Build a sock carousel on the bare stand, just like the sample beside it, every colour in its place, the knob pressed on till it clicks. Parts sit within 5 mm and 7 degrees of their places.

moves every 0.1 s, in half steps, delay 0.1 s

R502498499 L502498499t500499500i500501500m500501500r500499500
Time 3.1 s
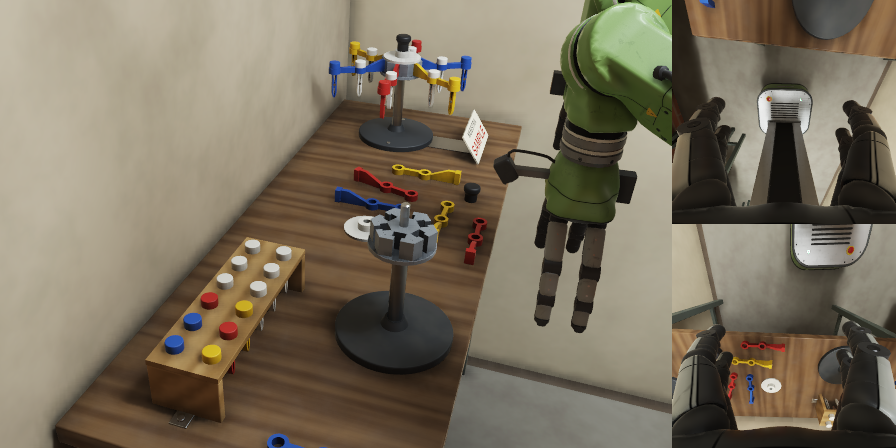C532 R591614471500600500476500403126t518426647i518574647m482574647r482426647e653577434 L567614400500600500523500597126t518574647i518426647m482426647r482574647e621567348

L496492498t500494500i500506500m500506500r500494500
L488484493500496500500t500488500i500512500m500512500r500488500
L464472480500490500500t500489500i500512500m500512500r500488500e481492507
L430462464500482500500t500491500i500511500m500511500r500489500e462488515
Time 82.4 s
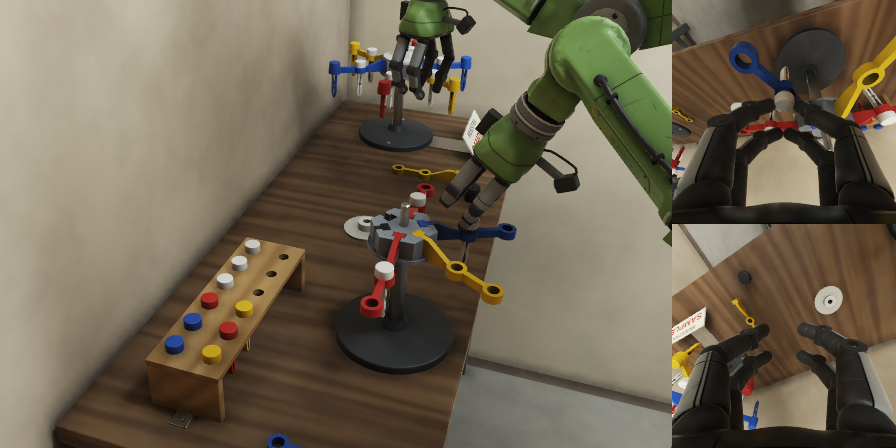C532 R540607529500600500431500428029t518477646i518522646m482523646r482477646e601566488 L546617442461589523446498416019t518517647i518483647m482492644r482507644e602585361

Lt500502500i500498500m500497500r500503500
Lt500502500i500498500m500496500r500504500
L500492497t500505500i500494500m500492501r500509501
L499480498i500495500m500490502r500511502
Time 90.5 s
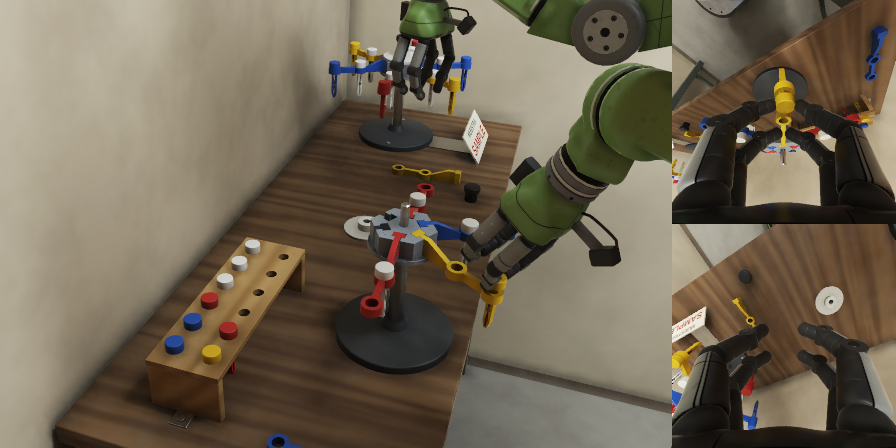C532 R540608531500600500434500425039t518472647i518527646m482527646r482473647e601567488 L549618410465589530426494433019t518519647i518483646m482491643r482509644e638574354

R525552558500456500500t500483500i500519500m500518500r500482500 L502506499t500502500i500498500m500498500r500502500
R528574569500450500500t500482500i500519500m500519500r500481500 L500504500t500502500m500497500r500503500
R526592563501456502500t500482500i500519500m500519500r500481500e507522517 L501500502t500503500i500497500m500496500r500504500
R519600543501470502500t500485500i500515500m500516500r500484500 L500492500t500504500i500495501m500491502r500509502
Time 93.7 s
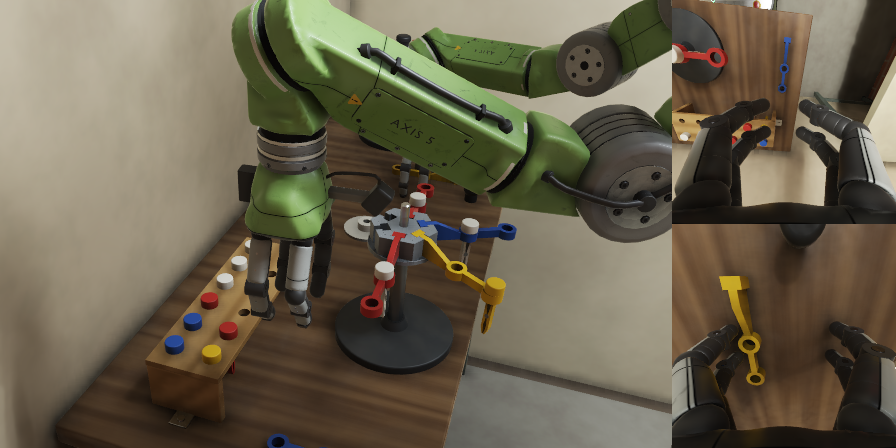C532 R546662546500600500467500406102t518441647i518558647m482559647r482441647e601581494 L494607379500600500477500403031t518524646i518476647m482477647r482523647e566570379

hold
hold
R502500499t500507500i500495500m500495500r500505500
R502502499t500512500i500489500m500489500r500510500
R502500499t500512500i500488500m500489500r500511500
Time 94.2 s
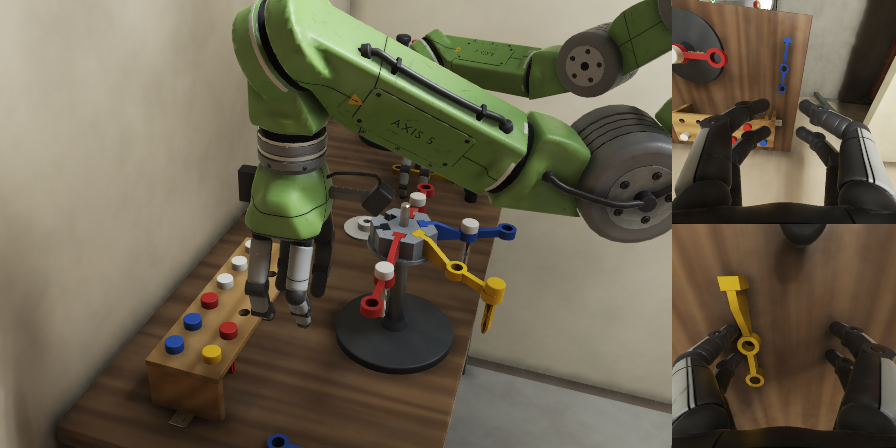C532 R546662546500600500467500406096t518444647i518557647m482557647r482442647e601582494 L494607378500600500477500403031t518524646i518476647m482477647r482523647e566570379

Ri500488500m500488500r500512500
Rt500504500i500488500m500488500r500512500
Rt500503500i500488500m500488500r500512500
Rt500504500i500488500m500488500r500512500
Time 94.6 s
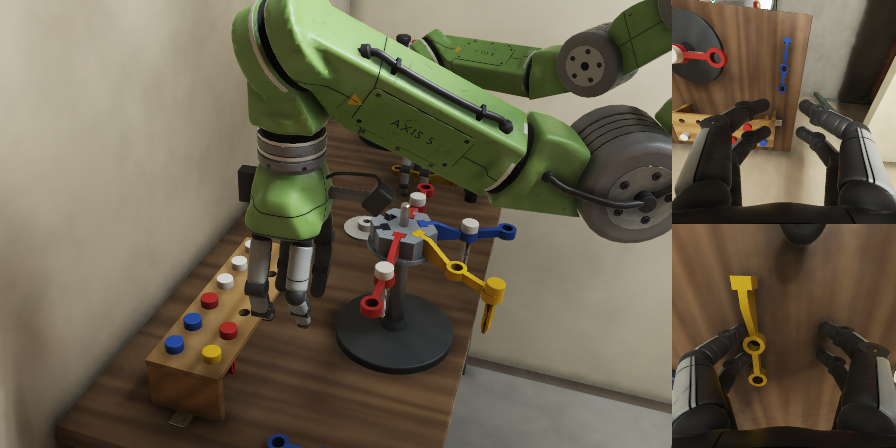C532 R546662546500600500467500406073t518454647i518543646m482544647r482455647e601582494 L494607378500600500477500403031t518524646i518476647m482477647r482523647e566570379

Rt500506500i500488500m500488500r500512500
Rt500508500i500488500m500488500r500512500
Rt500511500i500488500m500488500r500512500
Rt500512500i500488500m500488500r500512500
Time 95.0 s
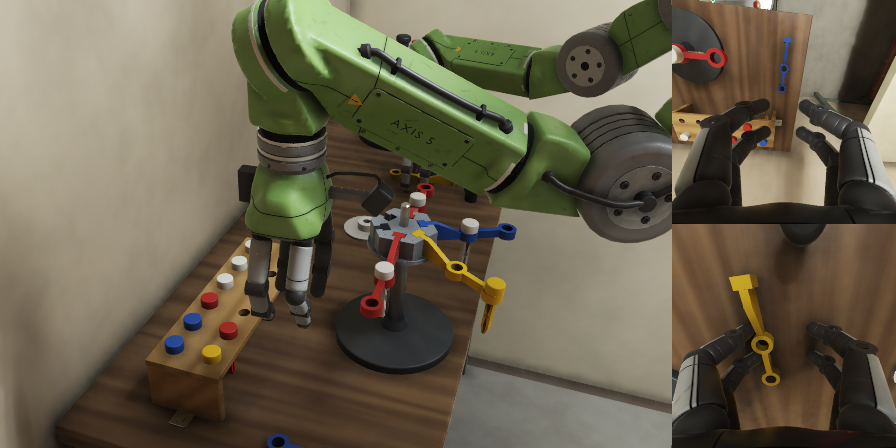C532 R546662546500600500467500406055t518460647i518531647m482532647r482466647e601582494 L494607378500600500477500403031t518524646i518476647m482477647r482523647e566570379

Rt500512500i500488500m500488500r500512500
Rt500513500i500488500m500488500r500512500
Rt500513500i500489500m500488500r500512500
Rt500513500i500495500m500495500r500507500
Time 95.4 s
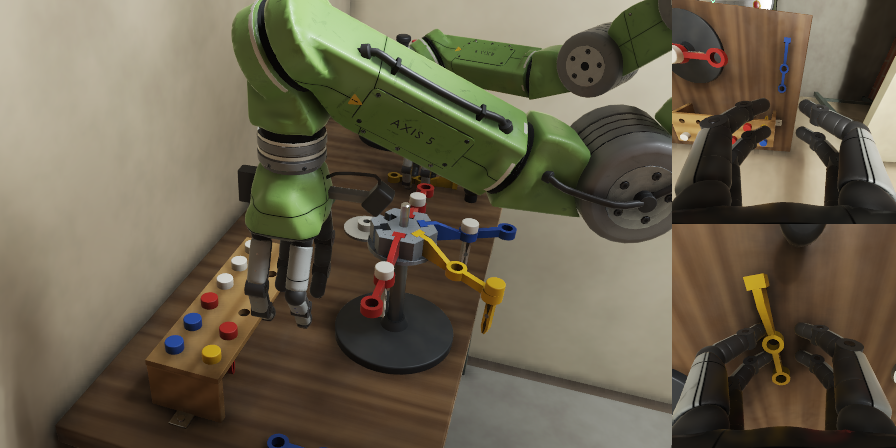C532 R546662546500600500467500406027t518475647i518518647m482519647r482479647e601582494 L494607378500600500477500403031t518524646i518476647m482477647r482523647e566570379

Rt500506500i500496500m500495500r500506500
Rt500506500r500504500
Rt500504498i500493498m500493498r500506498
Rt500511496i500485494m500485494r500514494
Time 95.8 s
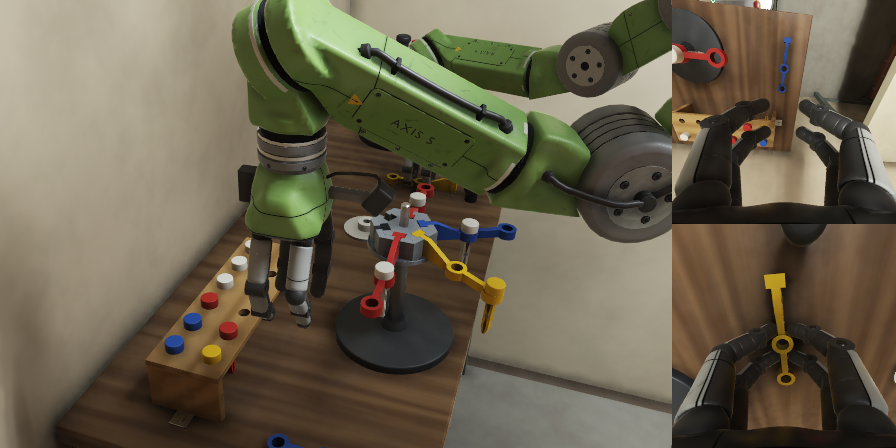C532 R546662546500600500467500406008t518487647i518511647m482512647r482488647e601581494 L494607379500600500477500403031t518524646i518476647m482477647r482523647e566570379

Rt500512495i500483492m500482492r500517492
R502498499t500512495i500483492m500482492r500518492
R500494497t500514494i500480490m500480490r500521490
R500484493t500514493i500479489m500479489r500522489
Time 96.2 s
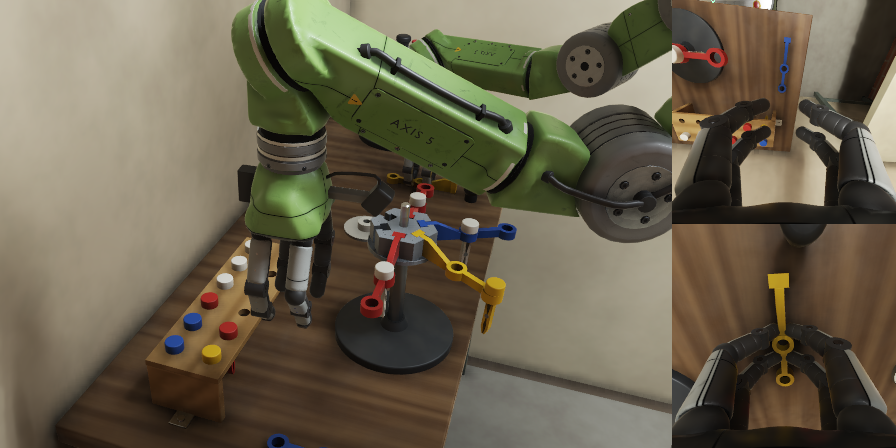C532 R547662546500600500467500406003t518489646i518508646m482509646r482490646e601582494 L494607379500600500477500403031t518524646i518476647m482477647r482523647e566570379

R492460476500504503500
R485436452498508504500
R471414420498512507500
R461400392498516507500
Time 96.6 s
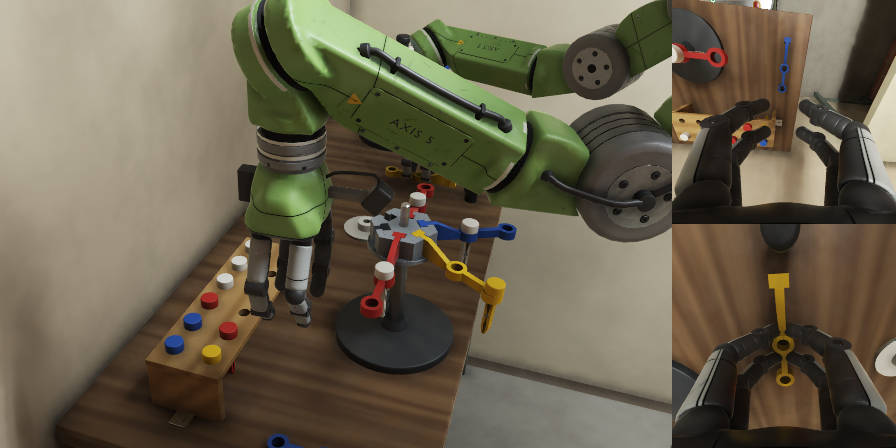C532 R544653539498600499463499407002t518490646i518508646m482509646r482491646e604581488 L494607379500600500477500403031t518524646i518476647m482477647r482523647e566570379

R454394375497518510500
R452392369497518510500
R452392369496520508500
R452394369494520509500
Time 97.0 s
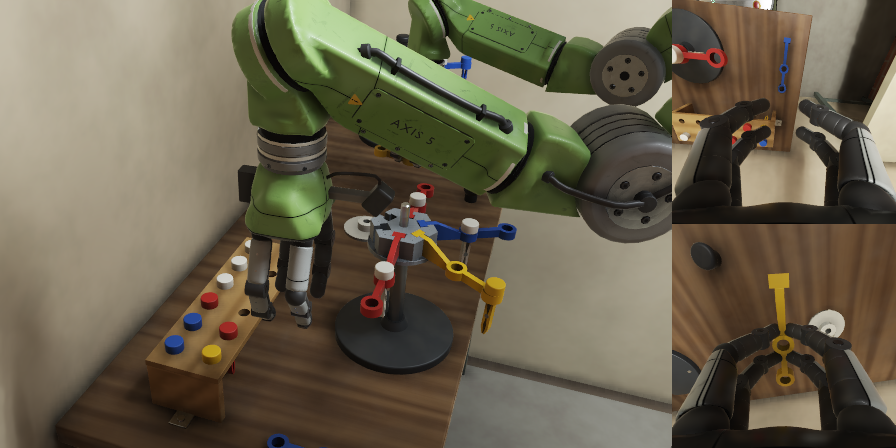C532 R535631514491600500452496412002t518490646i518508646m482509646r482491646e609579479 L494607378500600500477500403031t518524646i518476647m482477647r482523647e566570379

R452402369495520511500
R452416369495518511500
R453442368497518510500
R452464369497520510500
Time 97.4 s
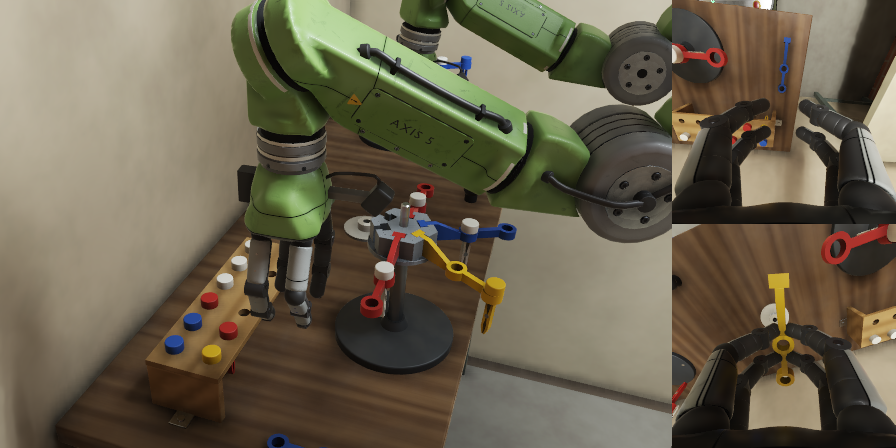C532 R525613488484599500441491420002t518490646i518508646m482509646r482491646e606576475 L494607378500600500477500403031t518524646i518476647m482477647r482523647e566570379

R454484373497518510500e470498475
R457492383497516510500
R465496397499514508500
R470498415499512508500
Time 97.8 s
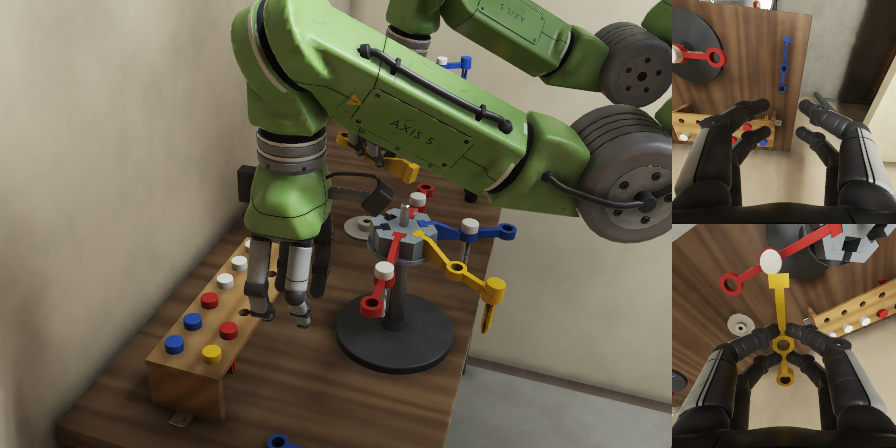C532 R515610463479598503432487428002t518490646i518508646m482509646r482491646e599576470 L494607378500600500476500403031t518524646i518476647m482477647r482523647e566570379

R479498441498510507500
R487500462498506504500
R495502479
R500504490
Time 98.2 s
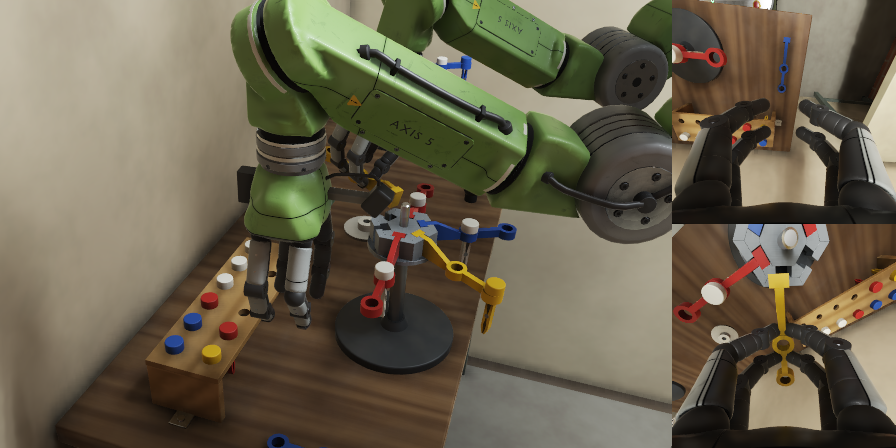C532 R511610452476597504428485432002t518490646i518508646m482509646r482491646e596576466 L494607378500600500476500403031t518524646i518476647m482477647r482523647e566570379

R502502499498500501500
R501502502
hold
R503500500
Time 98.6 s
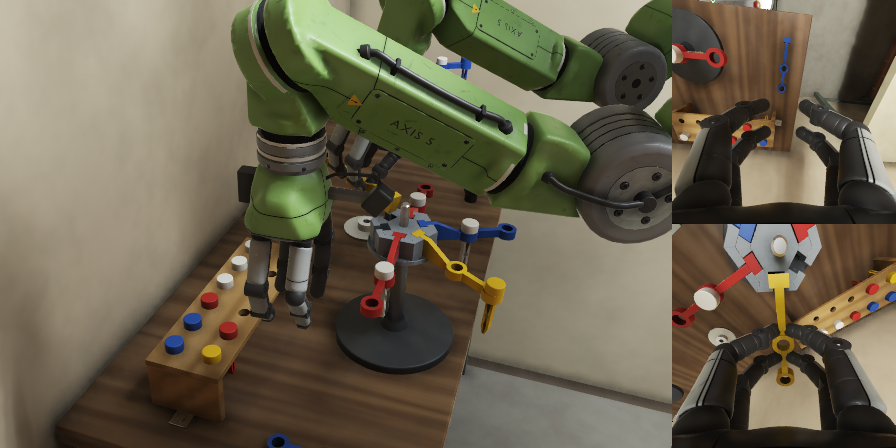C532 R511611451476597503428484432002t518490646i518508646m482509646r482491646e596577466 L494607378500600500477500403031t518524646i518476647m482477647r482523647e566570379

hold
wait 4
R502498503
R504498505
hold
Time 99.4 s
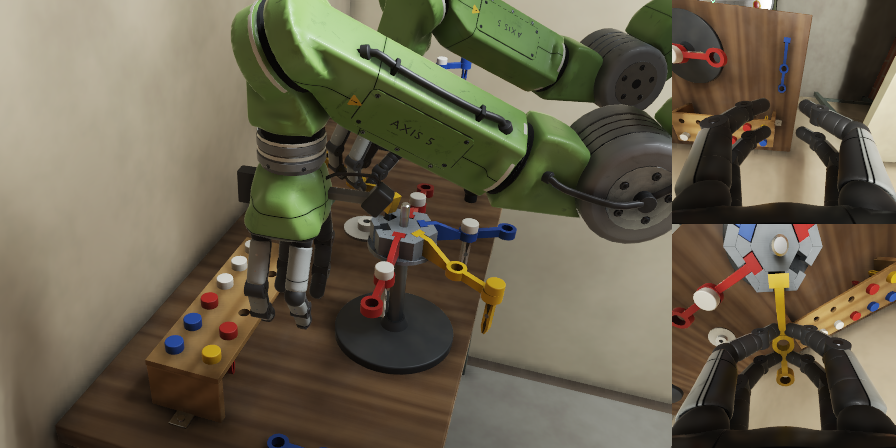C532 R511611451476597503428484432002t518490646i518508646m482509646r482491646e597577467 L494607378500600500477500403031t518524646i518476647m482477647r482523647e566570379

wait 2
R503500500500502500500
R504502502
hold
R502502503
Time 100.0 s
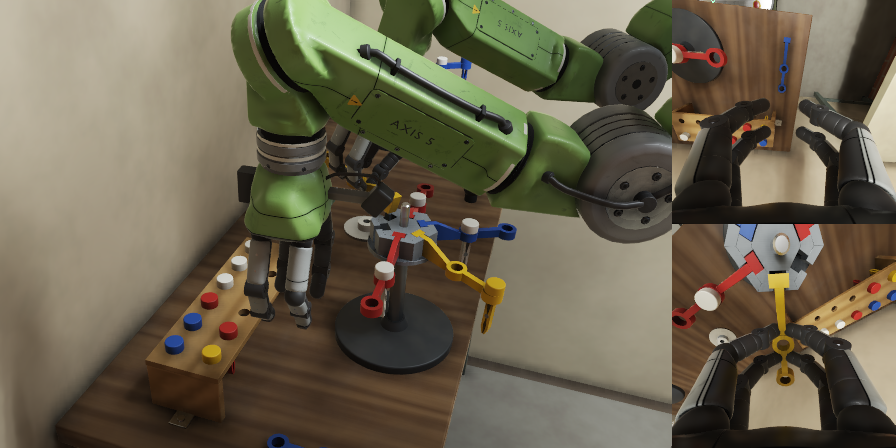C532 R511611451476597503428484433002t518490646i518508646m482509646r482491646e597577467 L494607378500600500477500403031t518524646i518476647m482477647r482523647e566570379

hold
hold
hold
R502502499498502501500
R502506499
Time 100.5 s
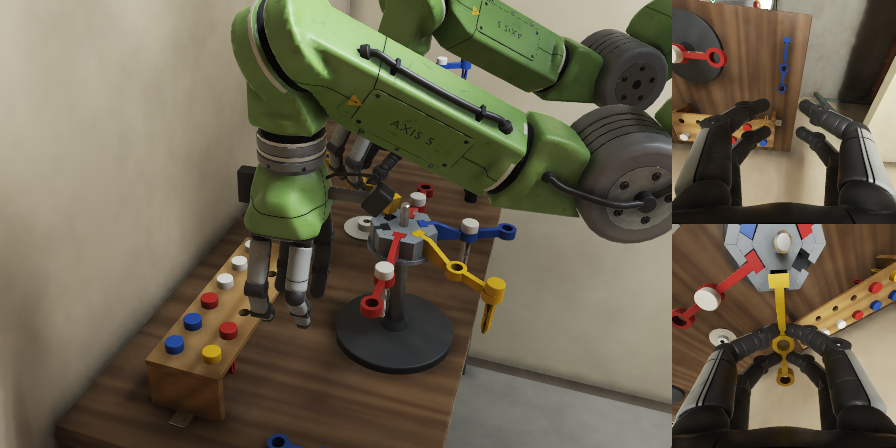C532 R511612452476597503428484433002t518490646i518508646m482509646r482491646e597577467 L494607378500600500477500403031t518524646i518476647m482477647r482523647e566570379

R502508499
R503506500
R507504500
R510506500
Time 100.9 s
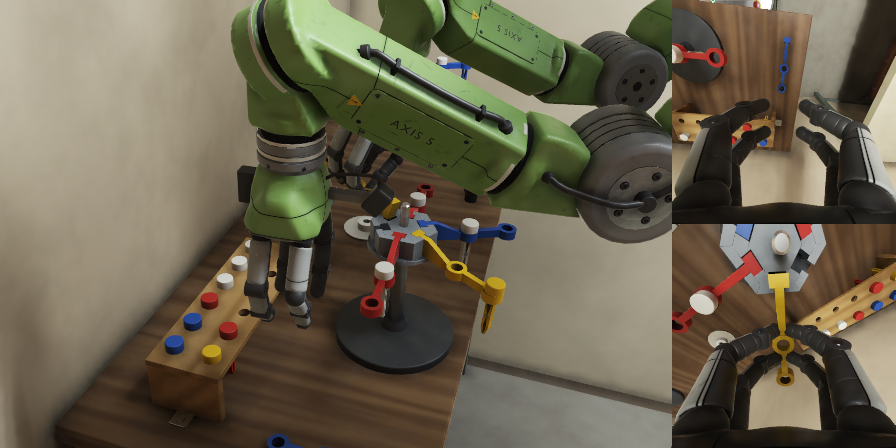C532 R511613451476597503427484434002t518490646i518508646m482509646r482491646e597578467 L494607378500600500477500403031t518524646i518476647m482477647r482523647e566570379

R504512502499500488500
R497518502496500478500
R497514502497502482500
hold
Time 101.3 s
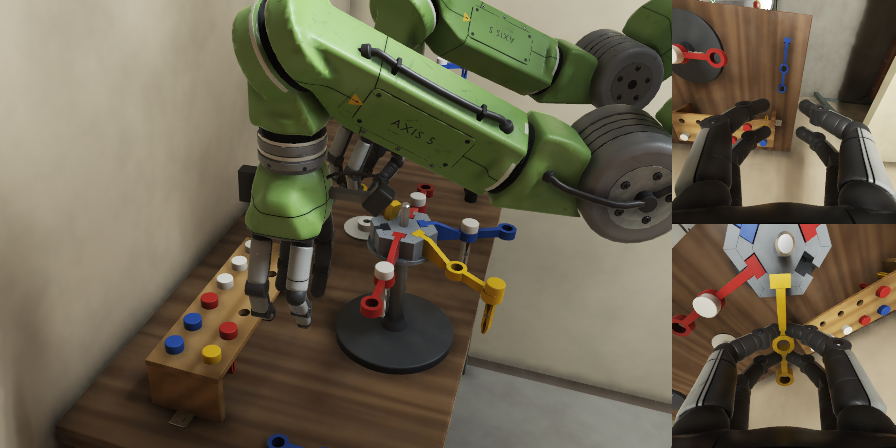C532 R511616451485599502426490434002t518490646i518508646m482509646r482491646e593576466 L494607378500600500477500403031t518524646i518476647m482477647r482523647e566570379

R503498500500500500500
hold
R503500500499500498500
R498516501498500487500
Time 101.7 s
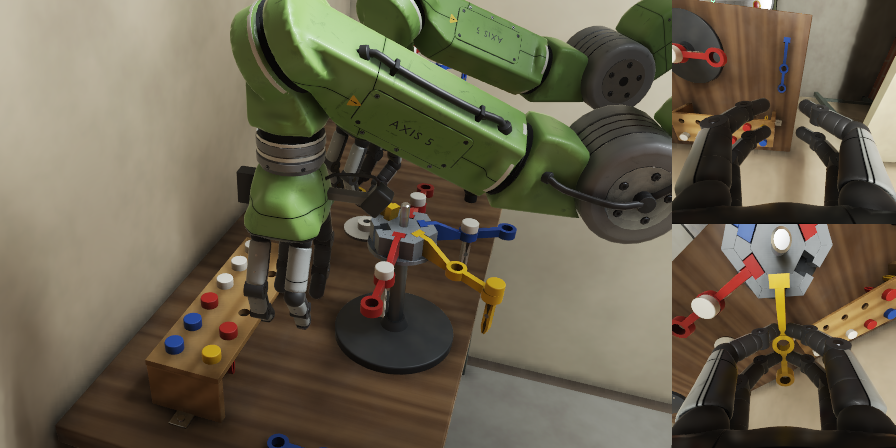C532 R511616451486599502425490434002t518490646i518508646m482509646r482491646e593576466 L494607378500600500477500403031t518524646i518476647m482477647r482523647e566570379

R494532502496500478500
R496532501497500480500
R498520501499500488500
R502510503
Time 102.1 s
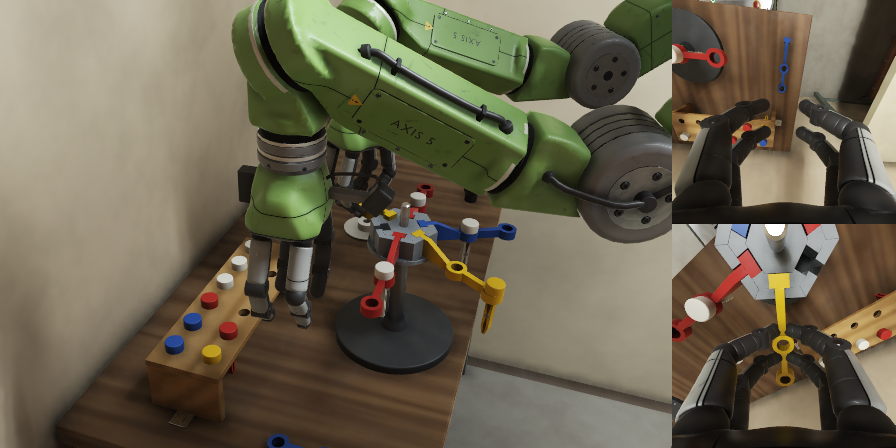C532 R510622451499600500425499434002t518490646i518508646m482509646r482491646e586574466 L493607378500600500477500403031t518524646i518476647m482477647r482523647e566570379

hold
hold
hold
Rt500510496i500484492m500484492r500516493 L512502499500504500500t500501501i500501500m500501500
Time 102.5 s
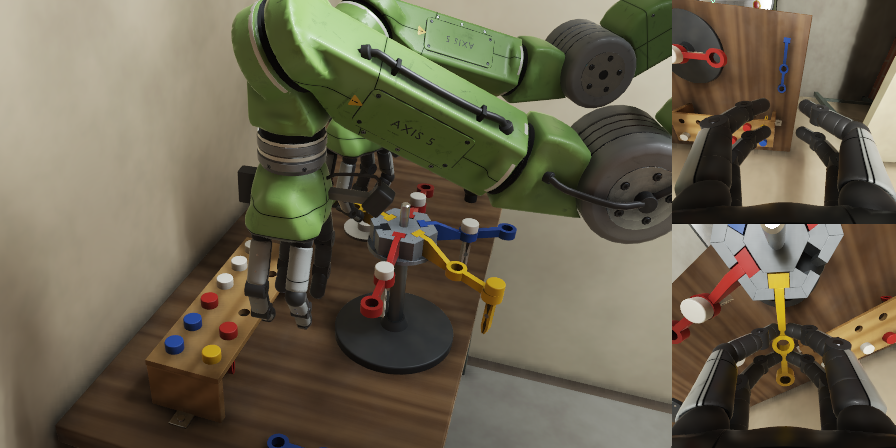C532 R511623452499600500424500435002t518490646i518508646m482509646r482491646e586574466 L494607378500600500477500403031t518524646i518476647m482477647r482523647e566570379

R500500500t500503499i500494498m500494498r500506498e498502501 L526510496500508500500t500497499i500506498m500506498r500494498e526500498
Rt500499500i500501500m500501500r500499500e497498500 L541530492500512500500t500499500i500501500m500501500r500501500e546510499
R503496500m500501500r500499500 L546552491500512500500m500499500r500501500e553522498
R502490503t500499500i500502500m500502500r500499500 L535576494500508500500t500501501e542534499
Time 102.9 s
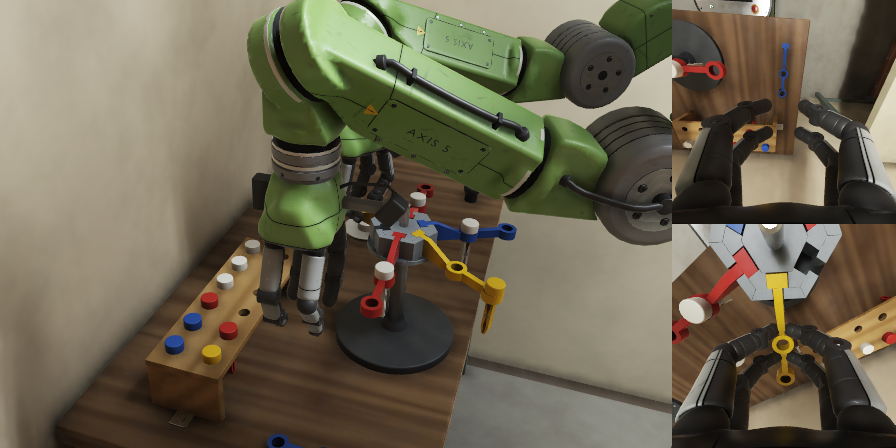C532 R510623451499600500424500435005t518488646i518509646m482510646r482489646e585574466 L499611377500600500471500404027t518522646i518479646m482479646r482521646e574572378

R504482505t500498500i500502500m500502500r500498500 L516592498500504500500
R505458514t500494500i500508500m500507500r500494500 L506600501i500499500
R511436529499502498500t500490500i500513500m500511500r500489500e501468512 L501600502
R523432562499506498500t500492500i500511500e512466523 L503598500
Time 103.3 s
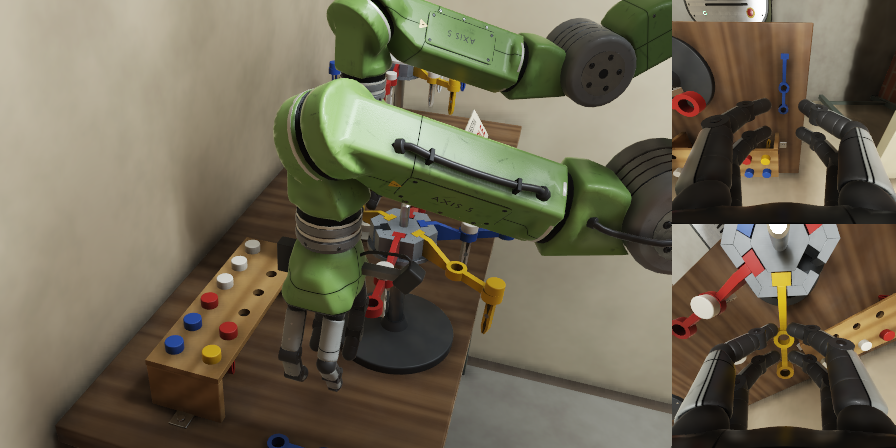C532 R511617453499600500424499435014t518484646i518514646m482514646r482485646e586571467 L502630376501600500468500405030t518523647i518477647m482477646r482523646e578580378

R537440594500508500500e526470533 L503592500e507532500
R546462620500510500500m500503500e536480538 L504574502e506528501
R548482633502510499500 L502550503
R549496638500512497500 L501526502
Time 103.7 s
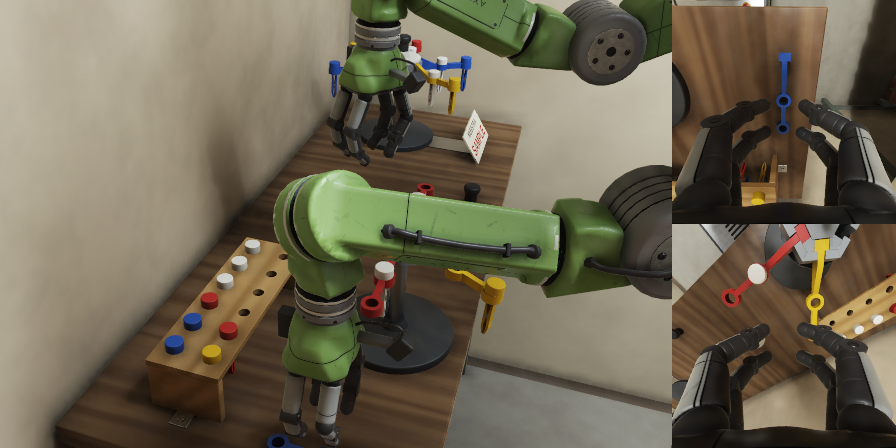C532 R518607473499600499421498439029t518477646i518523646m482522646r482477647e593567474 L502648376501600500468501405030t518523647i518477647m482477646r482523646e579585378

R547500636500512497500
R546500630503510498500 L502502499
R543500620503508498500
R534500591502508499500
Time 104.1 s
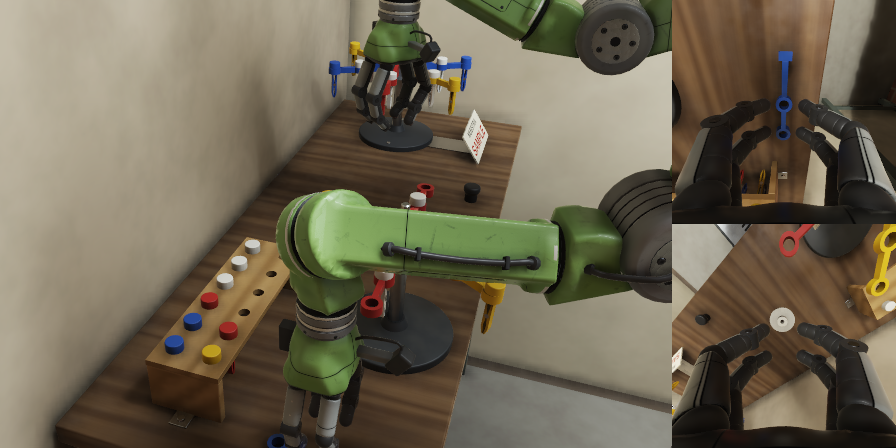C532 R526607500499600499416499445029t518477646i518523646m482523646r482477647e598567481 L502650376500600500468500405030t518523647i518477647m482477646r482523646e579586378

R523500562
R514500532
R507500512
hold
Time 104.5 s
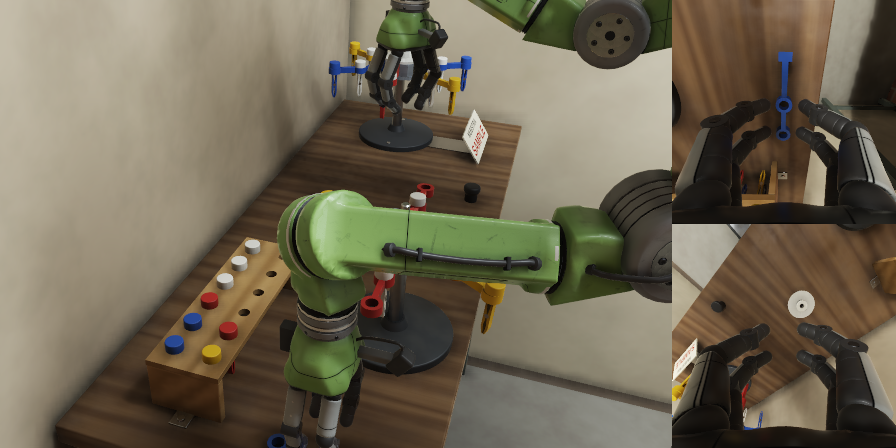C532 R530607511500600499415499448029t518477646i518523646m482523646r482477647e599567483 L502650377500600500468500405030t518523647i518477647m482477646r482523646e579586378

R502498499502502499500
hold
hold
R503500500
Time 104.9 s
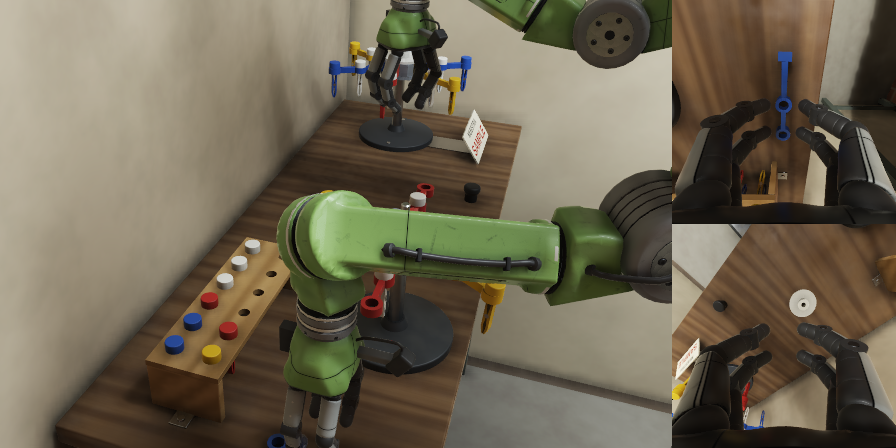C532 R530607512500600500414500448029t518477646i518523646m482523646r482477647e598566483 L502650376500600500468500405030t518523647i518477647m482477646r482523646e579586378

hold
L503502500t500495500i500505500m500505500r500496500
L501506502
L500516500t500495500i500505500r500496500
L500528500t500495500i500505500m500505500r500496500
